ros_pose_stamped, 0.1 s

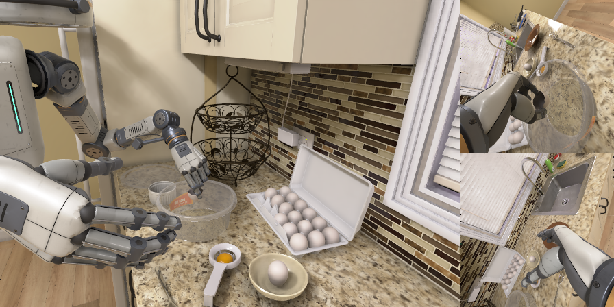R 513 -95 320, 26 92 -28, 88 -35 -34, 96, tips 15 -12 123, 21 106 124, 4 106 125, -13 107 122, -28 104 102. L 377 300 103, 30 15 -94, -69 71 -11, 20, tips 15 -22 124, 15 -71 125, 6 -44 71, -10 -40 63, -21 -40 57. Camera 710 -327 477, -33 88 -34, 93 36 3
right_pose: {position: {x: 0.5130, y: -0.0952, z: 0.3199}, orientation: {x: -0.713, y: -0.363, z: -0.405, w: 0.442}}
right_gripper: {position: 0.0960}
right_thumb: {thumb_x: 0.0149, thumb_y: -0.0120, thumb_z: 0.1231}
right_index: {index_x: 0.0211, index_y: 0.1056, index_z: 0.1242}
right_middle: {middle_x: 0.0039, middle_y: 0.1063, middle_z: 0.1253}
right_ring: {ring_x: -0.0126, ring_y: 0.1067, ring_z: 0.1216}
right_little: {little_x: -0.0282, little_y: 0.1043, little_z: 0.1022}
left_pose: {position: {x: 0.3766, y: 0.2997, z: 0.1030}, orientation: {x: -0.379, y: 0.909, z: 0.012, w: 0.173}}
left_gripper: {position: 0.0201}
left_thumb: {thumb_x: 0.0153, thumb_y: -0.0221, thumb_z: 0.1244}
left_index: {index_x: 0.0152, index_y: -0.0706, index_z: 0.1251}
left_middle: {middle_x: 0.0062, middle_y: -0.0438, middle_z: 0.0708}
left_ring: {ring_x: -0.0099, ring_y: -0.0404, ring_z: 0.0630}
left_little: {little_x: -0.0214, little_y: -0.0399, little_z: 0.0569}

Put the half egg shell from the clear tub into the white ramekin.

right_pose: {position: {x: 0.5129, y: -0.0951, z: 0.3199}, orientation: {x: -0.713, y: -0.363, z: -0.405, w: 0.442}}
left_pose: {position: {x: 0.3549, y: 0.3099, z: 0.1400}, orientation: {x: -0.360, y: 0.917, z: 0.004, w: 0.174}}
left_gripper: {position: 0.0054}
left_thumb: {thumb_x: 0.0154, thumb_y: -0.0259, thumb_z: 0.1238}
left_index: {index_x: 0.0154, index_y: -0.0668, index_z: 0.1246}
left_middle: {middle_x: 0.0062, middle_y: -0.0437, middle_z: 0.0712}
left_ring: {ring_x: -0.0100, ring_y: -0.0404, ring_z: 0.0628}
left_little: {little_x: -0.0212, little_y: -0.0400, little_z: 0.0568}
